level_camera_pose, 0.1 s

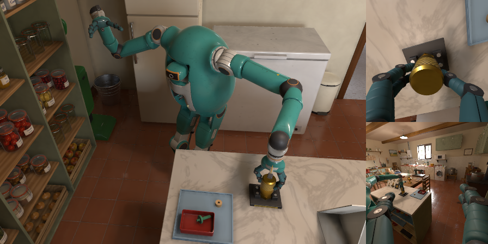R -381 533 1362, 39 7 -92, -92 -1 -39, 126, tips 0 -75 146, 12 74 147, -12 74 147. L 337 949 770, 0 100 0, -90 0 43, 46, tips 0 32 145, 12 -30 146, -12 -31 146. Base. Camera 1047, -1 63 78, 100 2 0
R405633590539507408408499461126t500500500i500500500m500500500 L584737442500600500410500543046t500500500i500500500m500500500 B500500500

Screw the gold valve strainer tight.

L584737443500600501424500565031t500465486i500526492m500527492
